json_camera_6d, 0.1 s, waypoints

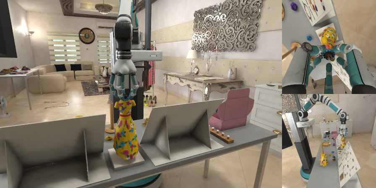R -69 2 698, 0 97 24, -81 14 -57, 46, tips 0 -31 147, 29 -10 147, 18 25 147, -18 25 147, -30 -10 147. Base. Camera 493, 1 -97 -24
{"arm": {"position": [-0.069, 0.002, 0.698], "rotation": [0.586, 0.196, -0.786, -0.810, 0.138, -0.570], "gripper": 0.046, "thumb": [0.000, -0.031, 0.147], "index": [0.029, -0.010, 0.147], "middle": [0.018, 0.025, 0.147], "ring": [-0.018, 0.025, 0.147], "little": [-0.030, -0.010, 0.147]}, "base": [0.000, 0.000, 0.000]}

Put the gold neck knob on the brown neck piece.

{"arm": {"position": [-0.069, -0.008, 0.695], "rotation": [0.585, 0.202, -0.785, -0.811, 0.141, -0.568], "gripper": 0.047, "thumb": [0.000, -0.031, 0.146], "index": [0.030, -0.010, 0.147], "middle": [0.019, 0.025, 0.147], "ring": [-0.019, 0.026, 0.147], "little": [-0.031, -0.010, 0.147]}, "base": [0.000, 0.000, 0.000]}
